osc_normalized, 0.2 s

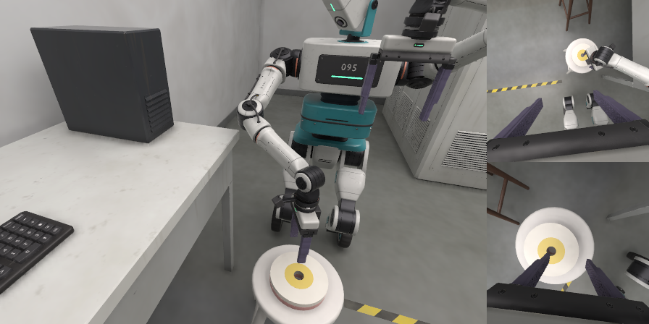R 523 -66 554, 1 0 -100, -94 -34 -1, 90. L 418 98 984, 0 0 -100, 0 -100 0, 128. Camera 1083 -83 1191, -82 -25 -52, -30 96 1

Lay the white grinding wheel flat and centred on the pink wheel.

[-0.032, -0.013, 0.174, 0.000, 0.006, 0.001, -0.41, 0.000, 0.000, 0.000, 0.000, 0.000, 0.000, -1.00]
